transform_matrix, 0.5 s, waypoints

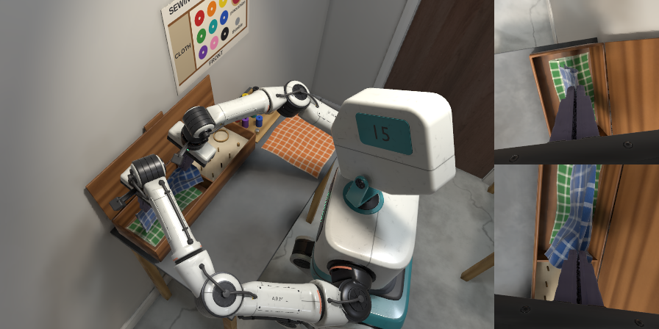R 578 2 226, 31 -8 -95, 92 -22 32, 2. L 622 167 225, 31 -8 -95, 92 -23 32, 2. Base. Camera 202 528 1107, 19 -55 -81, -94 -34 1
right matrix: 0.238 0.921 0.310 0.578 0.971 -0.225 -0.079 0.002 -0.003 0.320 -0.948 0.226; gripper: 0.002
left matrix: 0.246 0.920 0.306 0.622 0.969 -0.231 -0.084 0.167 -0.007 0.318 -0.948 0.225; gripper: 0.002
base: 0.000 0.000 0.000

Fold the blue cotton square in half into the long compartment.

right matrix: 0.237 0.892 0.386 0.636 0.972 -0.216 -0.097 -0.013 -0.004 0.398 -0.918 0.210; gripper: 0.005
left matrix: 0.239 0.891 0.387 0.679 0.971 -0.220 -0.095 0.154 0.000 0.398 -0.917 0.208; gripper: 0.004
